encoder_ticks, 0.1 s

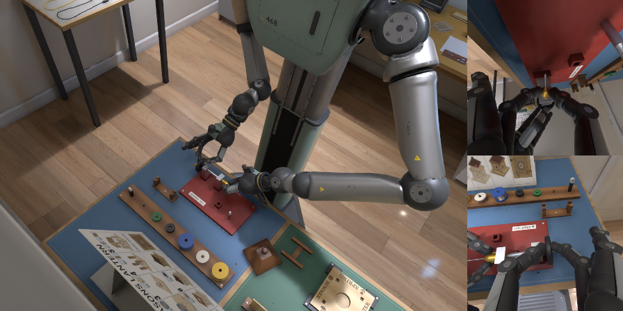R joints -35 12 -45 114 52 -23 83, 321 -102 892, 74 -6 -67, -5 -100 3, 3, tips 0 -6 142, 23 78 145, 0 15 147, -23 86 142. L joints 38 47 -99 107 -11 -13 -72, 323 15 866, 13 -70 -71, 97 -5 22, 9, tips 0 15 144, 23 -94 136, 0 -12 146, -23 -94 136. Torso joints 925. Base. Camera 849 351 1847, -51 -33 -79, -64 77 9
1655,2182,1533,3342,2643,1783,2996,3,0,-6,142,23,78,145,0,15,147,-23,86,142,2479,2579,919,3267,1927,1902,1227,9,0,15,144,23,-94,136,0,-12,146,-23,-94,136,925,0,0,2048

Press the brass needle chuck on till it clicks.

1656,2178,1527,3340,2636,1781,2997,0,0,12,131,23,77,146,0,-27,121,-23,88,140,2478,2565,920,3261,1929,1903,1229,0,0,11,143,23,-99,132,0,-4,143,-23,-98,133,924,0,0,2048
